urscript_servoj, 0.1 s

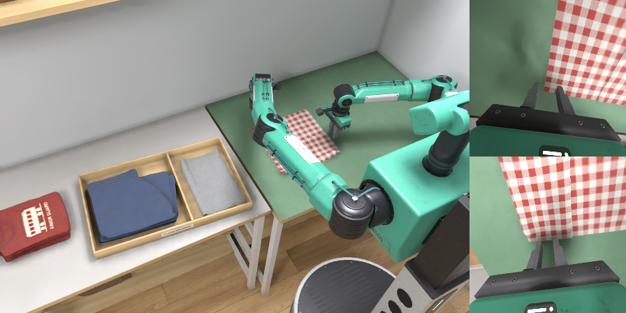R joints 76 33 -87 102 77 -87 -21, 566 -119 858, 0 0 -100, 100 -1 0, 22. L joints 86 6 -110 36 104 -74 -61, 793 112 830, -1 0 -100, -100 2 1, 36. Torso joints 612. Base. Camera -338 843 2166, 57 -31 -76, -45 -89 3
servoj([1.3287, 0.5838, -1.5244, 1.7734, 1.3477, -1.5230, -0.3750]) # right
rq_move(203) # right
servoj([1.4983, 0.1013, -1.9246, 0.6368, 1.8236, -1.3000, -1.0731]) # left
rq_move(171) # left
set_torso([0.612])
set_base([0.000, 0.000, 0.0000])

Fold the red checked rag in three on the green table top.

servoj([1.3304, 0.5833, -1.5270, 1.7632, 1.3503, -1.5188, -0.4450]) # right
rq_move(192) # right
servoj([1.5119, 0.1388, -1.9217, 0.7157, 1.8119, -1.2861, -1.0951]) # left
set_base([0.000, 0.000, 0.0003])
